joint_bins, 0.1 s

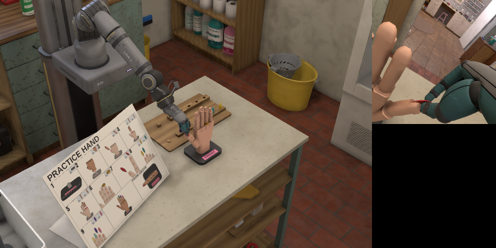R joints 24 48 26 84 -46 9 42, 664 -13 158, 15 18 -97, 98 -15 12, 0, tips 13 31 104, 14 46 105, 5 37 57. Torso joints 591. Base. Camera 1618 -879 1251, -57 52 -63, 67 74 0

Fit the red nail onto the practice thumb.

128 128 128 128 128 128 128 6 128 127 128 128 129 128 128 128 128 128 128 128 128
